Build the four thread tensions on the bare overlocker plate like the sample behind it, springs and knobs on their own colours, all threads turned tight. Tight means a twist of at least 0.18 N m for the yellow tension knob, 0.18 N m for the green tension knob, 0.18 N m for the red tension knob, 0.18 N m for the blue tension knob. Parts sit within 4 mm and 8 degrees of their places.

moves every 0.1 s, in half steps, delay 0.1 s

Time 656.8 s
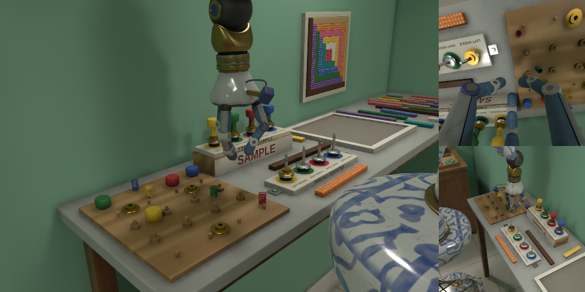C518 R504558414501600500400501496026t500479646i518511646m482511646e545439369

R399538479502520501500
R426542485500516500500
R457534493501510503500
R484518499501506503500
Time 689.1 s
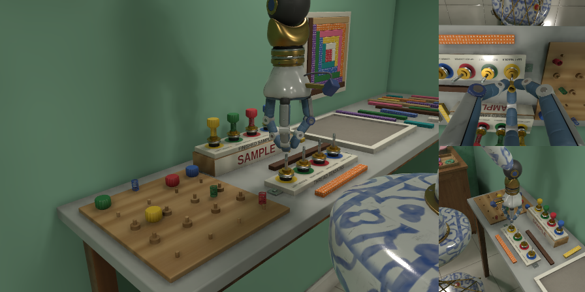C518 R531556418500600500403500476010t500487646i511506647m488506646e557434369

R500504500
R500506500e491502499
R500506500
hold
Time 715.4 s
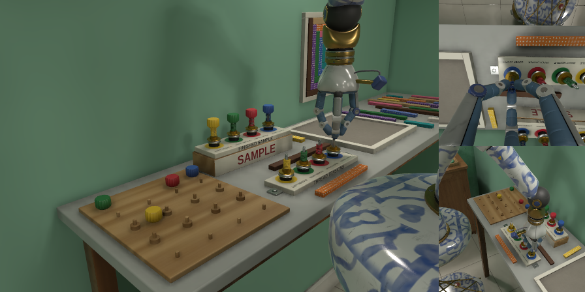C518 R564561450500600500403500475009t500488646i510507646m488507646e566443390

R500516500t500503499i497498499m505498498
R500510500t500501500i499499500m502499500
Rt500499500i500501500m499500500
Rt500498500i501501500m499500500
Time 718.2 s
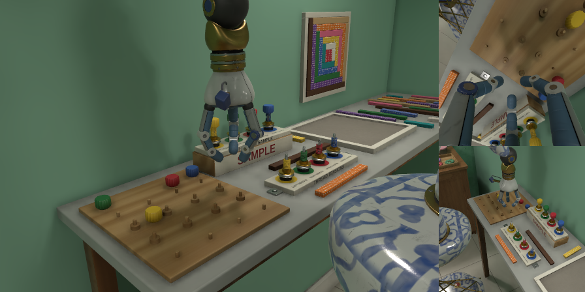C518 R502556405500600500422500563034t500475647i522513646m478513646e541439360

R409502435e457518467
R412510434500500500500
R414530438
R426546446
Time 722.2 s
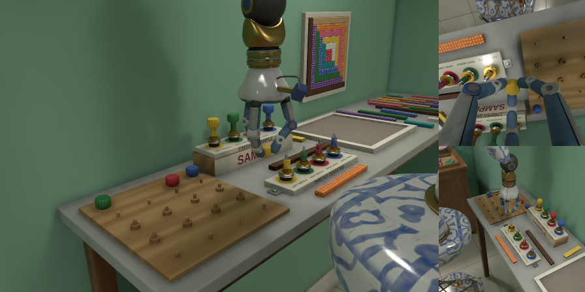C518 R521556413500600500400500493021t500482646i517509646m484509645e552435365

R551500529498474499500
R528500516500482500500
R510500507
R503498502501498498500
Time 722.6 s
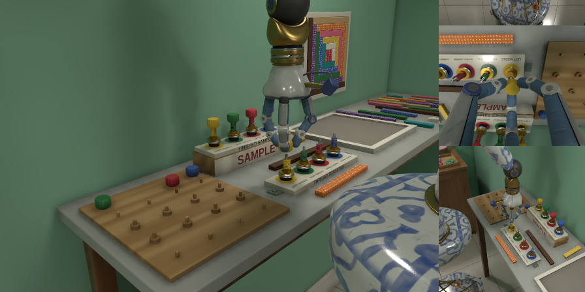C518 R531556418500600500403500476021t500482646i517509646m484509645e557435369

hold
hold
R500502500
R500506500
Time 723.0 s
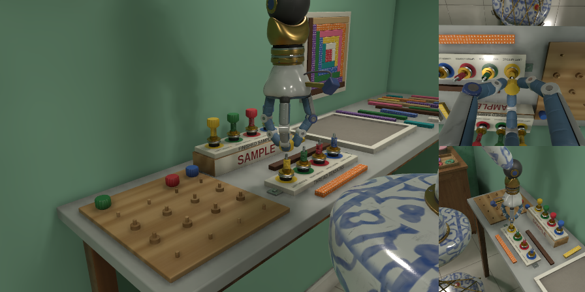C518 R531556418500600500403500476021t500482646i517509646m484509645e557434369

R502508501
R502508501
hold
R500504500
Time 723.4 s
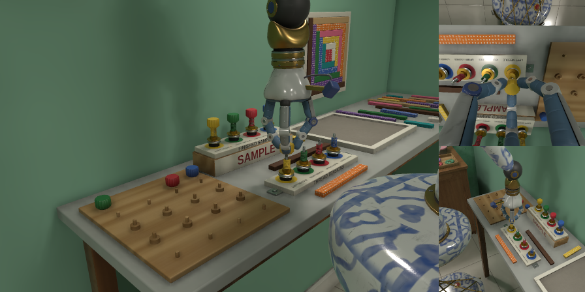C518 R531557419501600500403501476021t500482646i517509646m484509645e556435369

R500504500
R500506500
R500504500
R500504500
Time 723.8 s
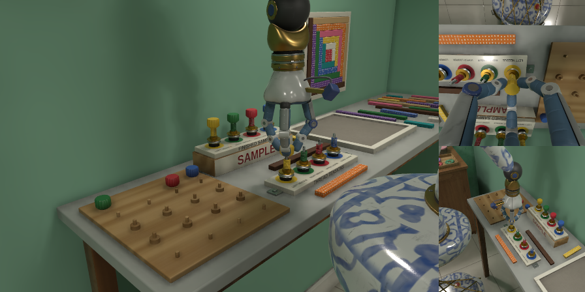C518 R531559419501600500403501476021t500482646i517509646m484509645e556435370

R500504500
R500504500
R500504500
Ri487493493m511493495
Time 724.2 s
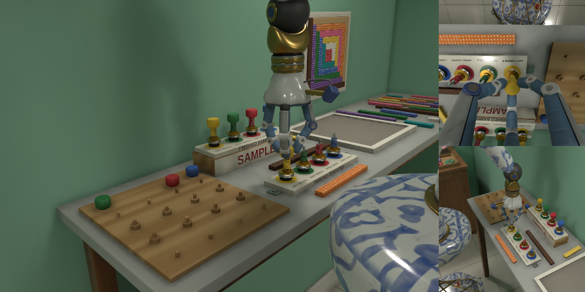C518 R531559419501600500403501476021t500482646i517509646m484509645e555436370

R500500500
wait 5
R500500500500506500500
R500500500500530500500t500514494i480490489m518489490
R500502500500560500500t500518490i475487484m523486485
R502502501500588500500t500519490
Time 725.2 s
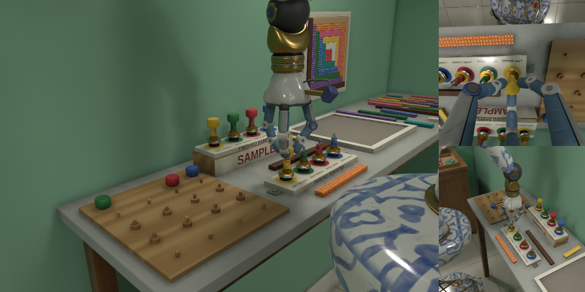C518 R531559418501600500401501484021t500482646i516509646m484509646e555436370

R500500500502604501500
R500500500502610501500i475486484
R500500500500610500500
R499500502500610500500
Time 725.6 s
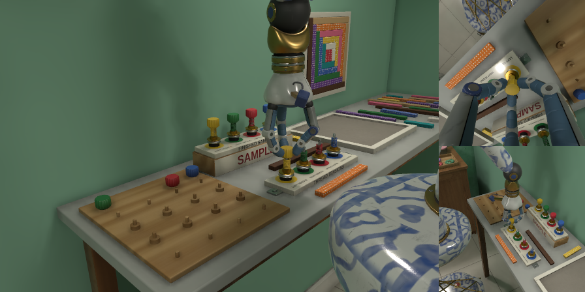C518 R531559418500600500419500559020t500483645i516509645m484509645e551436368

R499500502502612501500e474506485
R501500503502612501500
R501500503500612500500
R501500503500610500500
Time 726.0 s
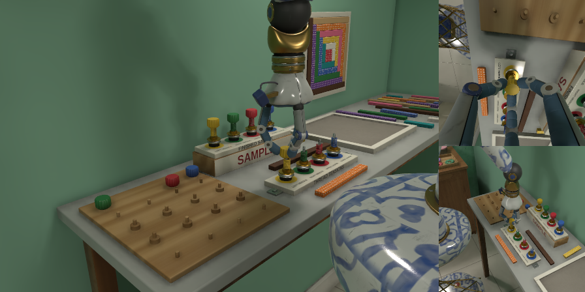C518 R531559418500600500476500597020t500483645i516509645m484509645e547437366

R502500501503610499500
R502500501503610499500
R501500503500612500500e466514480
R501500503500612500500
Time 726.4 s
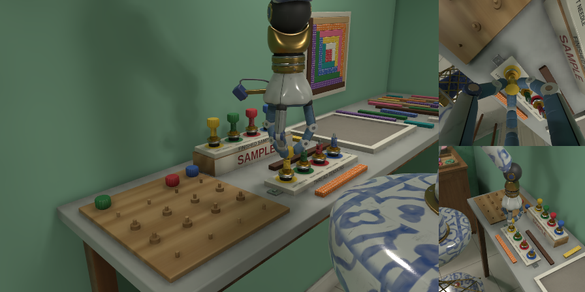C518 R531559418500600500552500585020t500483645i516509645m484509645e542439363

R502500501501610498500
R502500501501610498500
R502500501501612498500
R502500501503612499500
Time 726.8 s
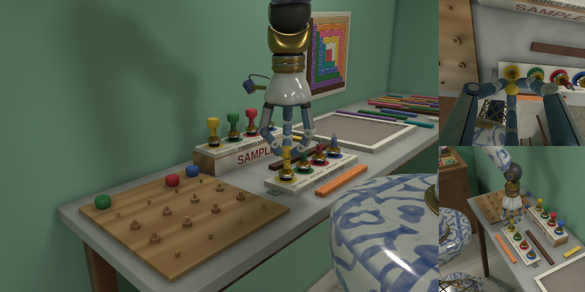C518 R531560418500600499598501522020t500483645i516509645m484508645e535442359

R502500501503610499500
R500500500500610500500
R500500500500610500500t500514493i481489488m518490489e455534477
R500500500500598500500t500505498i493496497m506496497
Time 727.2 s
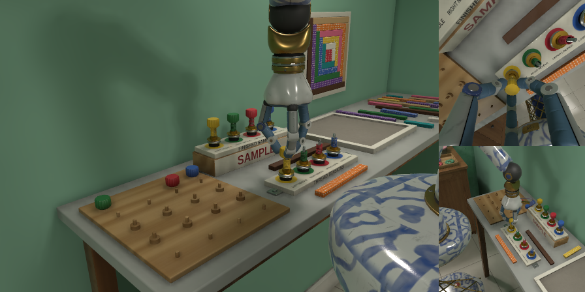C518 R531560419499600500584501446020t500483645i516509645m484509645e527447355

R500498500500580500500t500499500i500501500m499500500
R500500500500548500500t500499500i500501500m499500500
Rt500498500i501501500m498500500
Rt500498500m498500500
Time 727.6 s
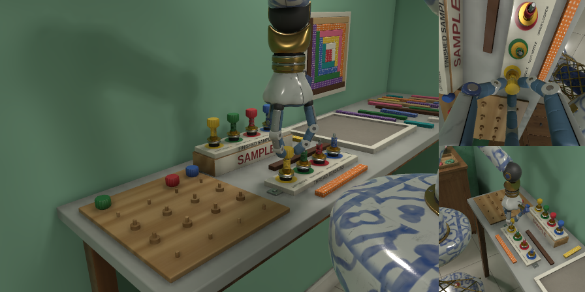C518 R531560419499600501542501409024t500481646i518510646m482510646e521452351

Rt500495500i504502500m496502500
Rt500494500i504503500m496503500
R500498500498492499500
R501498498498466499500t500497501m498502501
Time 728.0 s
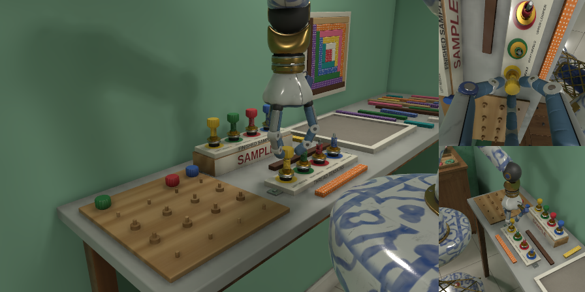C518 R531560419500600501541501409032t500476646i521512646m479511646e521452351

R501498498500436500500
R503496499500410500500i501500500
R500496500500394500500
R500498500500388500500e537472520
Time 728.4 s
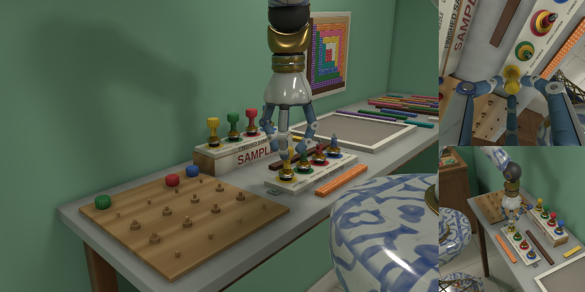C518 R531559418500600500574500432037t500473647i523513646m477513647e525448353

R500500500500388500500
R500500500500388500500
R500500500500388500500
R502498501498388499500
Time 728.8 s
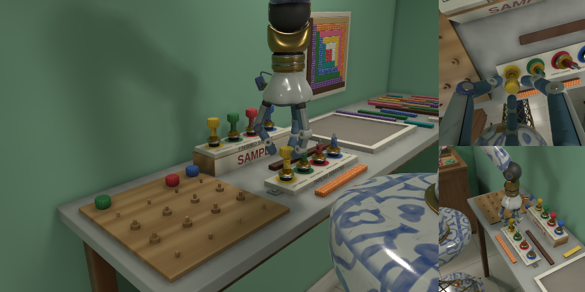C518 R531559418500600500600500506037t500473647i523513646m477513647e533442357

R502498501498388499500
R500500500499386502500
R500500500499388502500
R500500500500388500500e524492514
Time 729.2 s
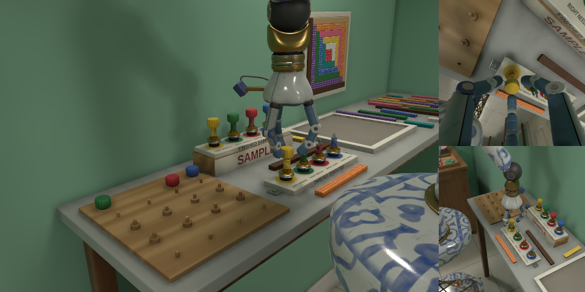C518 R531559418500600500564500577037t500473647i523513646m477513647e541439362

R500500500498388499500
R500500500498388499500
R502500501500388500500
R500500500499388502500
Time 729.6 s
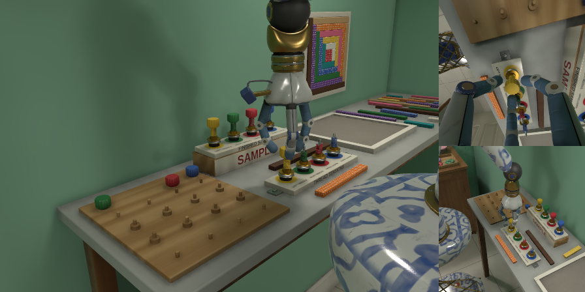C518 R531559418500600500489500599037t500473647i523513646m477513647e546437365

R500498500498388499500
R500498500498388499500
R500500500500388500500
R500500500499388502500
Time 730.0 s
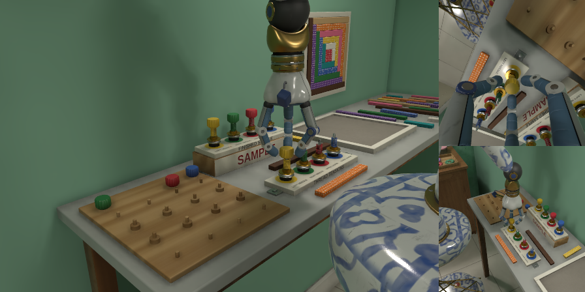C518 R531559418501600500421501561037t500473647i523513646m477513647e552436368

R500500500498386499500e513498509
R500500500498386499500
R500500500500388500500
R502500501499388502500
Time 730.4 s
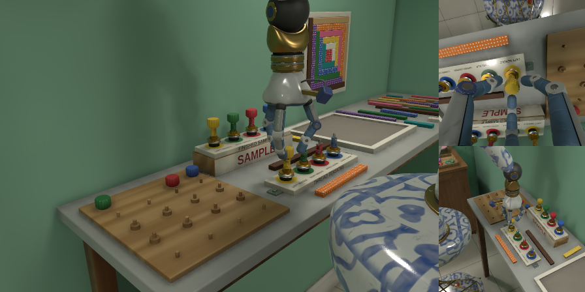C518 R531559418501600500401501484037t500473647i523513646m477513647e555436370

R501500498500388500500
R500500500500388500500
R500500500500388500500
R500500500498388499500
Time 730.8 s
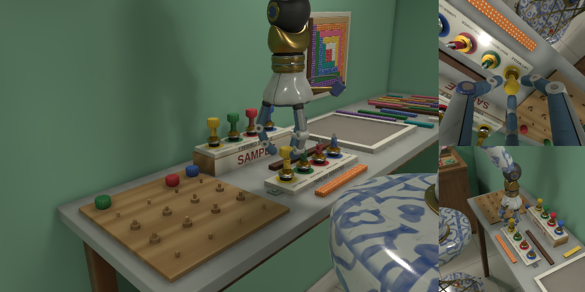C518 R531559418500600501443501418037t500473647i523513646m477513647e559435372

R500500500498388499500e512500508
R500500500500388500500
R500502500499390502500t500504500i498499500m503498500e526502519
R503504499499404502500t500509500i493496500m508495500e541506532
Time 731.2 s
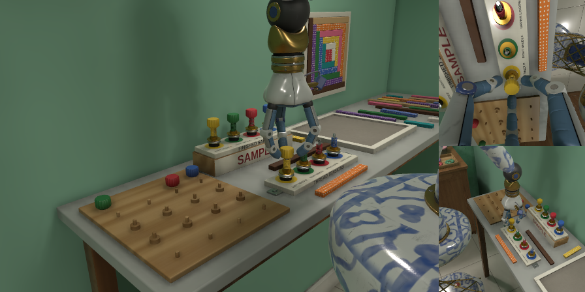C518 R531559418500600501520500402037t500473647i523513646m477513647e562435374

R502506501500422500500t500512500i490494500m510494500
R500502500500454500500t500506500i491495500m505497500
R500500500t500500499i496498500m501500499
Rt500507497i495497497m509495496
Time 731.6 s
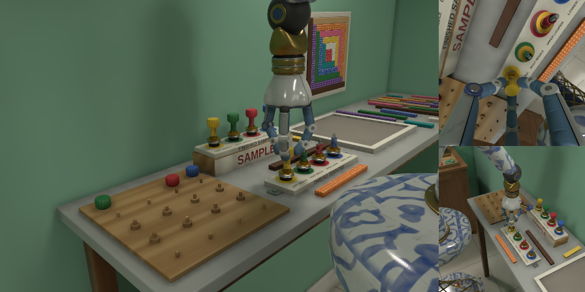C518 R531560418500600501569500427023t500481648i516510647m482510648e571437381

R498500499500500500500t500515493i486491491m518490490
Rt500519491i482489488m522488487
R500498500500506500500t500517492m520488488e508502506
R500498500500532500500e511502505
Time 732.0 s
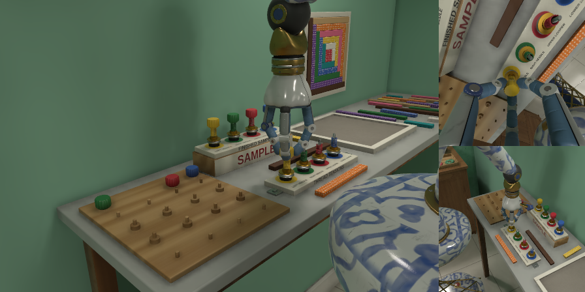C518 R531560418500600500570500428020t500482647i515509646m484510647e571437381

R500498500500562500500
R500498500502590501500
R500498500502604501500t500518491i481489488m520486487
R500498500500612500500t500519490i479487486m522485485
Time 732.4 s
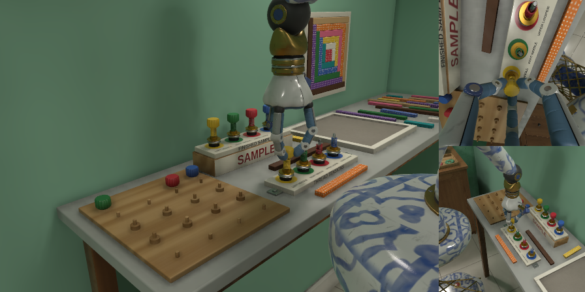C518 R531560418500600500537500407020t500482647i515509646m485510647e571437381

R500498500500614500500t500521489i477485484m525483483
R500498500501614498500t500522488i476485483m526483482
R500496500501612498500
R502496501500612500500
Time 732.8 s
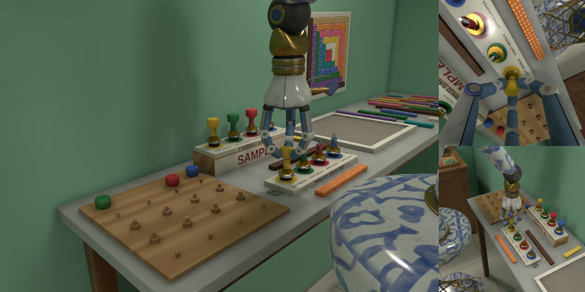C518 R531560418500600500459500409019t500482647i515509646m485510646e567436378

R502496501502612501500
R500496500501612498500
R500496500501614498500m525482482
R502496501500614500500
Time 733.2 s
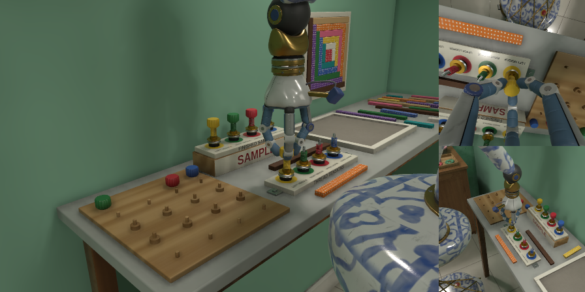C518 R531560418500600500406500467019t500482647i515509646m485510646e563436376

R503496499502612501500
R502496501500612500500
R501496498500612500500i475485483m524481483
R501496498500614500500
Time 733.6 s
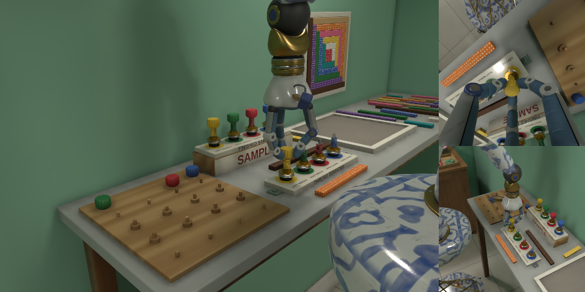C518 R531560418500600500411500545019t500483647i515509646m485510646e560436374

R503496499500614500500
R503496499500612500500
R501496498500612500500
R501496498501612498500
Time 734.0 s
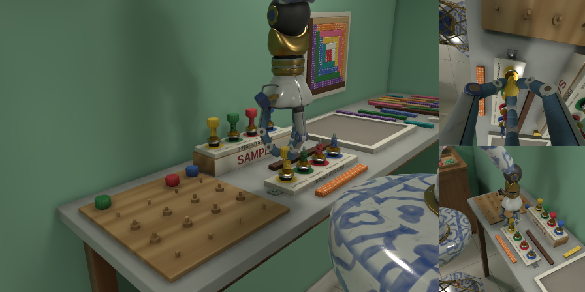C518 R531560418500600500471500596019t500482647i515509646m485509646e556436372

R501496498500612500500
R501496498500612500500
R501496498500614500500
R501496498500614500500
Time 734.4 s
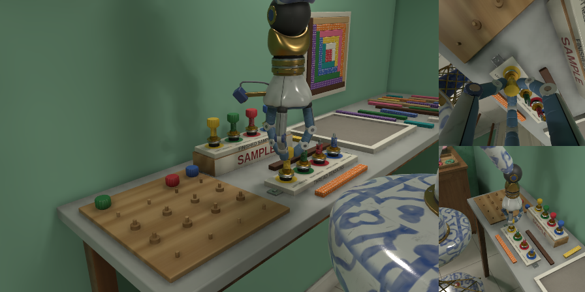C518 R531560419500600500549501587019t500482647i515509646m485509647e552436369

R501496498500612500500e474504481
R501496498500612500500
R501496498501612498500
R501496498503614499500
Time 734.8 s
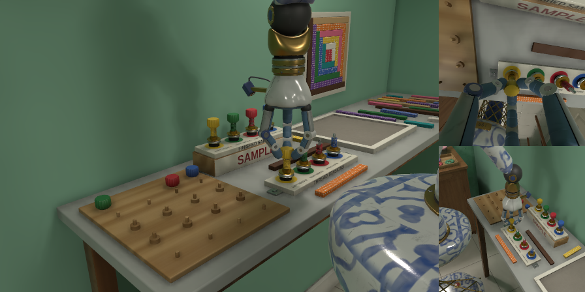C518 R531561419499600499597501524019t500482647i515509646m485509647e547438366

R499496497503612499500
R499496497500612500500
R498496499500610500500t500517492i481488488m519486488e463514476
R498496499500600500500t500506498i493496497m507495497
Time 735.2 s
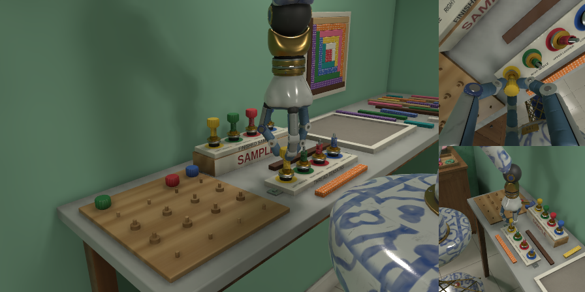C518 R531561418500600500584500446019t500482647i515509646m485509647e541439363

R498496499500582500500t500499500i501500500m499500500
R500496500500548500500t500499500i500501500m499500500
R500496500501518498500t500499499i500501499m498500499
R500498500t500499499i500501499m498500499
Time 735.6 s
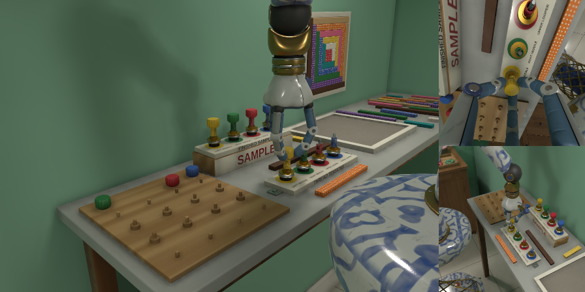C518 R531560418500600500542500409024t500480648i518509647m484511647e536442359

Rt500495499i503503499m495502499
Rt500493499i506504499m494503500
R500498500500492500500i506504500
R500498500500466500500t500498500i503502500
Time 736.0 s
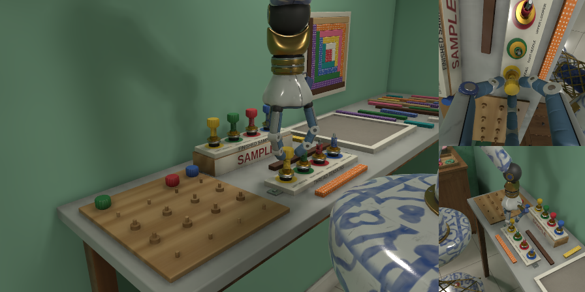C518 R531560418500600500541500409032t500475646i521512646m479512646e535442359

R500496500500436500500
R501496498500408500500i500500501
R503496499500394500500
R502498501498388499500
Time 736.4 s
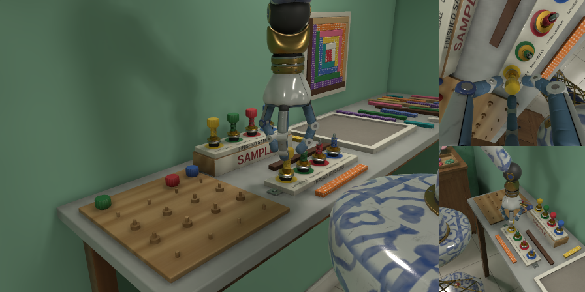C518 R531560418500600501574500432038t500473646i524514646m477514647e539440361

R500498500497388501500
R500500500499388502500
R500500500500388500500
R500500500500388500500
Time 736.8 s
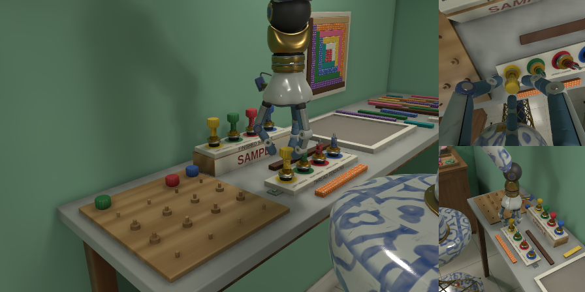C518 R531559418500600500600500506038t500473646i524514647m477514647e546437364

R500498500500388500500
R502498501497388501500
R500500500497388501500
R500500500500388500500
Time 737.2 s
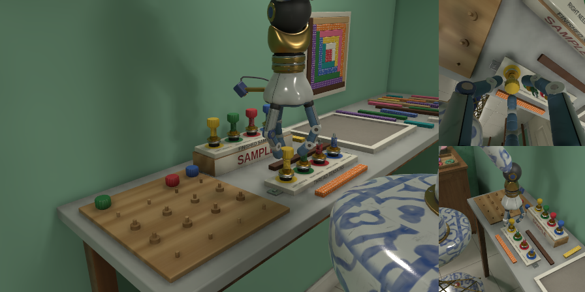C518 R531559418500600500565500576038t500473646i524514647m477514647e551436367

R500500500500386500500
R500500500500386500500
R500500500497388501500
R500500500498388499500
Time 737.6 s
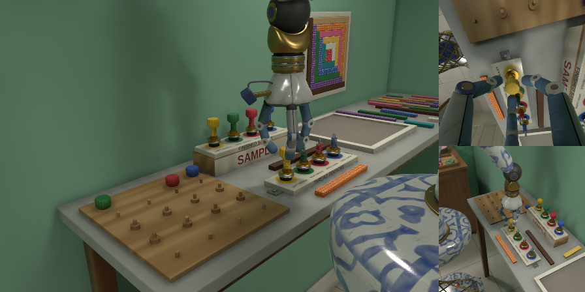C518 R531559418500600500489500599038t500473646i524514647m477514647e555436370

R500498500500388500500
R500500500500388500500
R500500500498388499500
R500500500498388499500
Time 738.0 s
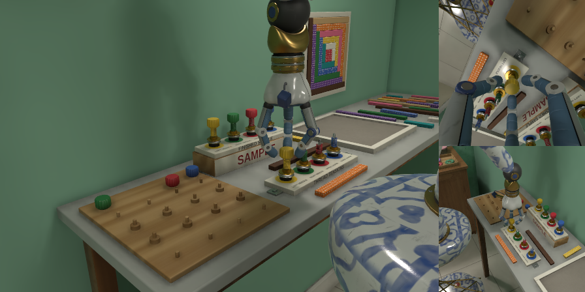C518 R531559418500600500421500561038t500473646i524514647m477514647e559435372

R500500500497388501500
R502500501499388502500
R502500501500388500500
R500498500500388500500
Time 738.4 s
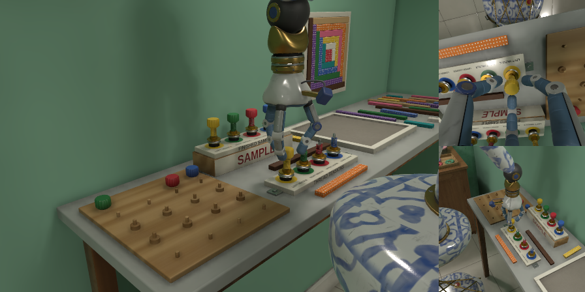C518 R531559418500600500401500485038t500473646i524514647m477514647e562436375

R500498500500386500500
R500500500500386500500
R500500500498388499500
R500500500498388499500
